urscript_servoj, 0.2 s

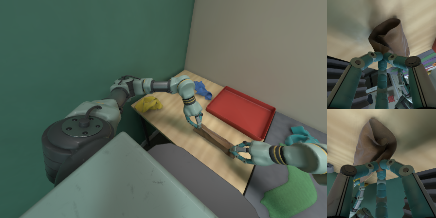R joints 57 46 -68 117 -122 80 43, 430 -93 67, 3 53 -85, -100 4 -2, 4, tips 0 -14 145, 10 -2 146, -5 3 147. L joints 58 45 -66 111 -117 85 28, 441 104 76, -3 -53 -85, 100 -10 2, 2, tips 0 13 146, 8 -1 147, -6 -1 148. Torso joints 361. Base. Camera 85 49 591, 49 41 -77, 64 -77 0
servoj([0.9884, 0.7950, -1.1823, 2.0376, -2.1365, 1.3927, 0.7451]) # right
rq_move(248) # right
set_thumb([0.000, -0.014, 0.145]) # right
set_index([0.010, -0.002, 0.146]) # right
set_middle([-0.005, 0.003, 0.147]) # right
servoj([1.0152, 0.7838, -1.1499, 1.9453, -2.0463, 1.4783, 0.4924]) # left
rq_move(252) # left
set_thumb([0.000, 0.013, 0.146]) # left
set_index([0.008, -0.001, 0.147]) # left
set_middle([-0.006, -0.001, 0.148]) # left
set_torso([0.361])
set_base([0.000, 0.000, 0.0000])

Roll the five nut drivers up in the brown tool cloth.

servoj([0.9747, 0.7913, -1.1598, 2.0247, -2.1406, 1.4064, 0.8458]) # right
rq_move(254) # right
set_thumb([0.000, -0.008, 0.142]) # right
set_index([-0.006, -0.004, 0.138]) # right
set_middle([0.010, -0.005, 0.138]) # right
servoj([1.0068, 0.7746, -1.1320, 1.9224, -2.0455, 1.4934, 0.5917]) # left
rq_move(253) # left
set_thumb([0.000, 0.004, 0.142]) # left
set_index([-0.008, 0.005, 0.138]) # left
set_middle([0.010, 0.006, 0.138]) # left
